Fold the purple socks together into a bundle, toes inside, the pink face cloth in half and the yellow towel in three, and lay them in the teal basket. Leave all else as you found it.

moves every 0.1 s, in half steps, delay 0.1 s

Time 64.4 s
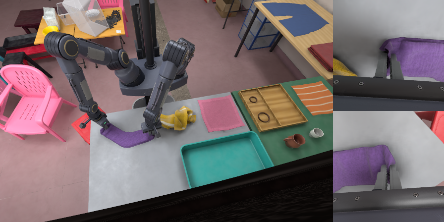C560 R403732355506600496416507553005e402599382 L474737347491600496407490465006e507615387

R540436476506484510500 L503502504499500502500
R554452469504480509500 L503500504497500510500
R566472469503478506500 L503496504495500518500
R575486469503478504500 L503492504493500526500
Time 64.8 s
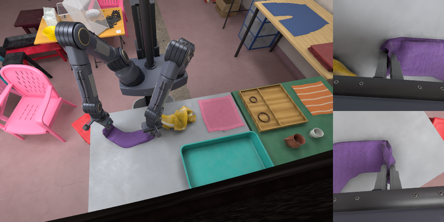C560 R412723349501600499410501544005e411594385 L474737347487599495407486465006e509615387

R578494471502478501500 L503486504492500529500
R574502475500478500500 L503488504492500525500
R566510482498480499500 L502492501493500517500
R553524489498482499500 L499496502
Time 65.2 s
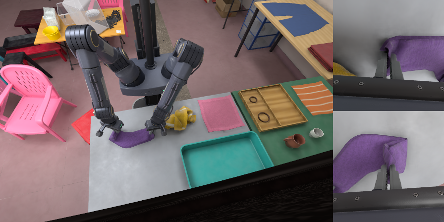C560 R428723343500600500404500528005e422596381 L475735347469594490412467467006e525615385

R545536492498484499500
R536542496500486500500
R531542500500488500500
R517526502
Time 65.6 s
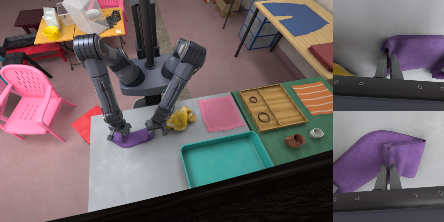C560 R436731342500600500402500518005e428601374 L475735347468594489412466467006e526615385

hold
hold
hold
R502498501
hold
